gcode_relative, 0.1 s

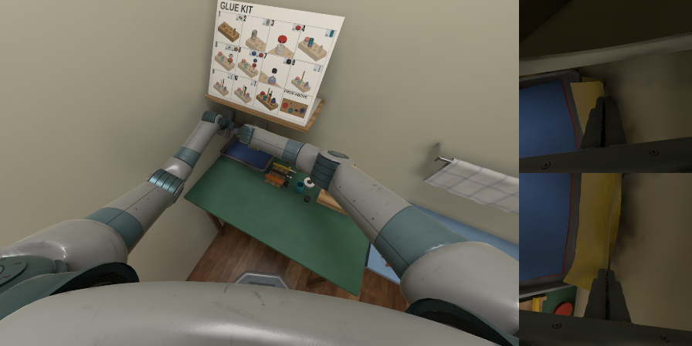R 832 44 153, 72 -21 -66, 61 -25 75, 2. L 898 202 154, 71 -24 -66, 61 -26 75, 2. Base. Head 6 54. Camera 130 9 799, 58 6 -81, 10 -100 0

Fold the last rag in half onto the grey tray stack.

T1 G91 G1 X3.8 Y-1.5 Z0.6 A0.0 B0.0 C0.0 S2.9
T2 G91 G1 X3.2 Y-1.7 Z0.8 A0.0 B0.0 C0.0 S2.5
